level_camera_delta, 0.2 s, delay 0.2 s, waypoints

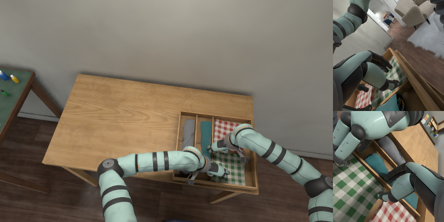R 263 924 282, 23 97 -3, -96 23 13, 34, tips 13 16 104, 18 63 105, 3 63 105. L 248 924 183, 25 97 -3, -96 25 13, 33, tips 13 -17 105, 18 -62 106, 3 -62 105. Base. Camera 985, 3 88 47, 100 -3 0

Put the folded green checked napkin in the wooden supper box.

R500460500502503512508t500496500i500504500m500505500 L480460500502500511508t500505500i500497500m500496500 B500500500
